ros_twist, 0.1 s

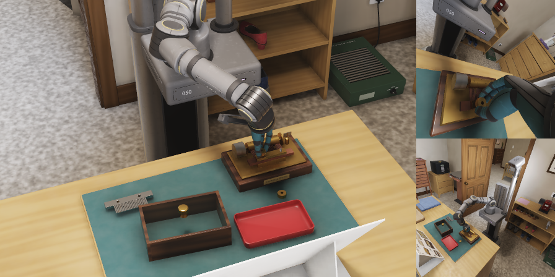R 521 39 98, 11 -10 -99, -71 68 -15, 15, tips 13 26 104, 20 54 106, 6 55 106. Base. Camera 1693 -471 1221, -73 23 -65, 33 94 -3

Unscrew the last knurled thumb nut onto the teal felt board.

twist: {linear: {x: 0.008, y: -0.004, z: 0.023}, angular: {x: 0.00, y: 0.00, z: 0.00}}
gripper: {position: 0.000}
thumb: {thumb_x: 0.000, thumb_y: -0.020, thumb_z: 0.000}
index: {index_x: 0.000, index_y: 0.000, index_z: 0.000}
middle: {middle_x: 0.001, middle_y: 0.022, middle_z: 0.003}
cmd_vel: {linear: {x: 0.000, y: 0.000}, angular: {z: 0.00}}
